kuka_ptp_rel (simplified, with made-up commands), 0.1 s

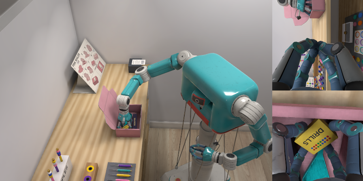R joints 50 41 -50 84 67 -81 114, 519 -215 883, 8 17 -98, 34 -93 -13, 41, tips 0 -30 123, 33 0 123, 0 24 123, -33 0 123. L joints -32 8 5 136 84 -69 -20, 263 175 963, 52 -83 -19, -71 -29 -64, 0, tips 0 6 123, 9 0 124, 0 -5 123, -9 0 123. Torso joints 514. Base. Camera 881 925 2196, -29 -71 -64, -91 41 -5

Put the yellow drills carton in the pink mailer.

R: GRIP(44.5)
R: SET_thumb({thumb_x 0.0, thumb_y -1.6, thumb_z 0.0})
R: SET_index({index_x 1.6, index_y 0.0, index_z 0.1})
R: SET_middle({middle_x 0.0, middle_y 1.5, middle_z 0.1})
R: SET_ring({ring_x -1.5, ring_y 0.0, ring_z 0.1})
